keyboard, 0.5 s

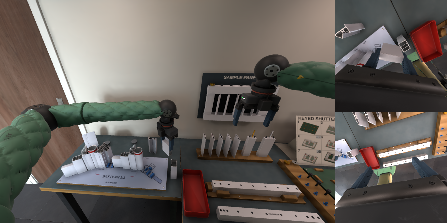R 336 269 418, 0 100 0, 100 0 -7, 110. L -5 450 491, 0 100 0, 63 0 -78, 55. Base. Camera 641, 0 46 89, 100 0 0

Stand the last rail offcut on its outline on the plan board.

L> a44 f66 s62 q13 x10
